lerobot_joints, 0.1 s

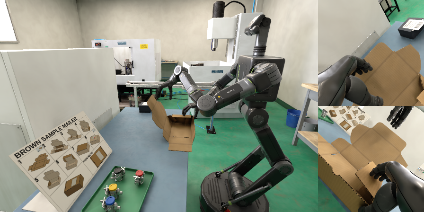R joints 28 47 -73 124 163 53 -107, 387 -86 879, 37 17 -91, 85 33 41, 78, tips 15 0 124, 21 93 126, 4 93 125, -12 94 122, -28 95 107. L joints 59 11 -46 92 27 -90 36, 562 18 1064, 8 -2 -100, -97 23 -8, 71, tips 15 -7 126, 21 -92 127, 4 -94 126, -13 -97 122, -28 -96 106. Torso joints 377. Base. Camera 385 1133 1409, 18 -92 -34, -98 -19 -2
{"right_j1.pos": 27.6, "right_j2.pos": 47.0, "right_j3.pos": -73.0, "right_j4.pos": 123.7, "right_j5.pos": 163.0, "right_j6.pos": 53.0, "right_j7.pos": -107.0, "right_grip.pos": 81, "right_thumb_x.pos": 14.8, "right_thumb_y.pos": 0.1, "right_thumb_z.pos": 123.7, "right_index_x.pos": 21.4, "right_index_y.pos": 92.7, "right_index_z.pos": 125.6, "right_middle_x.pos": 4.4, "right_middle_y.pos": 93.0, "right_middle_z.pos": 125.3, "right_ring_x.pos": -12.3, "right_ring_y.pos": 93.9, "right_ring_z.pos": 121.9, "right_little_x.pos": -27.8, "right_little_y.pos": 94.7, "right_little_z.pos": 107.2, "left_j1.pos": 58.5, "left_j2.pos": 11.4, "left_j3.pos": -46.3, "left_j4.pos": 91.9, "left_j5.pos": 26.7, "left_j6.pos": -89.5, "left_j7.pos": 36.2, "left_grip.pos": 74, "left_thumb_x.pos": 15.3, "left_thumb_y.pos": -6.7, "left_thumb_z.pos": 126.2, "left_index_x.pos": 20.9, "left_index_y.pos": -91.6, "left_index_z.pos": 126.7, "left_middle_x.pos": 4.2, "left_middle_y.pos": -94.3, "left_middle_z.pos": 125.6, "left_ring_x.pos": -12.8, "left_ring_y.pos": -96.7, "left_ring_z.pos": 121.5, "left_little_x.pos": -27.9, "left_little_y.pos": -96.3, "left_little_z.pos": 106.5, "t1.pos": 376.8, "forward.pos": 0.0, "left.pos": 0.0, "turn_left.pos": 0.0}

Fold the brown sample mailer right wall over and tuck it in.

{"right_j1.pos": 27.8, "right_j2.pos": 47.0, "right_j3.pos": -73.2, "right_j4.pos": 123.5, "right_j5.pos": 163.9, "right_j6.pos": 52.9, "right_j7.pos": -107.3, "right_grip.pos": 78, "right_thumb_x.pos": 15.1, "right_thumb_y.pos": 0.8, "right_thumb_z.pos": 123.9, "right_index_x.pos": 21.1, "right_index_y.pos": 89.6, "right_index_z.pos": 125.4, "right_middle_x.pos": 4.3, "right_middle_y.pos": 91.0, "right_middle_z.pos": 125.4, "right_ring_x.pos": -12.2, "right_ring_y.pos": 94.1, "right_ring_z.pos": 121.9, "right_little_x.pos": -27.4, "right_little_y.pos": 94.6, "right_little_z.pos": 107.0, "left_j1.pos": 62.4, "left_j2.pos": 7.7, "left_j3.pos": -46.2, "left_j4.pos": 80.1, "left_j5.pos": 25.2, "left_j6.pos": -81.7, "left_j7.pos": 32.7, "left_grip.pos": 73, "left_thumb_x.pos": 15.3, "left_thumb_y.pos": 2.3, "left_thumb_z.pos": 124.2, "left_index_x.pos": 20.9, "left_index_y.pos": -96.6, "left_index_z.pos": 124.7, "left_middle_x.pos": 4.2, "left_middle_y.pos": -96.3, "left_middle_z.pos": 124.7, "left_ring_x.pos": -12.9, "left_ring_y.pos": -96.6, "left_ring_z.pos": 121.5, "left_little_x.pos": -28.0, "left_little_y.pos": -96.7, "left_little_z.pos": 106.3, "t1.pos": 376.7, "forward.pos": 0.1, "left.pos": 0.0, "turn_left.pos": 0.0}
